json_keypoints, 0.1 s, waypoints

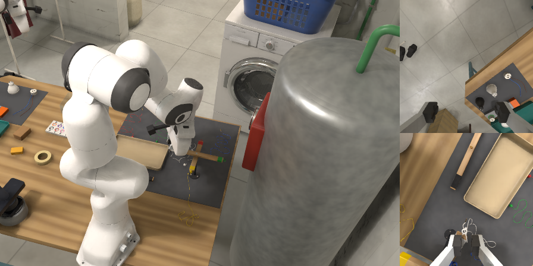R 393 -433 145, -15 21 -97, 82 58 0, 13. L 722 419 227, 6 -2 -100, -62 -79 -2, 80. Camera -525 -775 1218, 68 17 -72, 32 -95 7
{"right": {"points": [411.4, -458.3, 260.9, 379.8, -442.7, 145.0, 406.7, -423.6, 144.9]}, "left": {"points": [715.0, 421.8, 346.6, 691.2, 379.8, 225.9, 752.8, 458.6, 227.7]}}

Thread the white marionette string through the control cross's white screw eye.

{"right": {"points": [410.6, -458.7, 261.3, 379.2, -443.1, 145.3, 406.2, -424.1, 145.3]}, "left": {"points": [714.9, 422.5, 346.6, 690.5, 380.8, 226.0, 753.2, 458.6, 227.8]}}
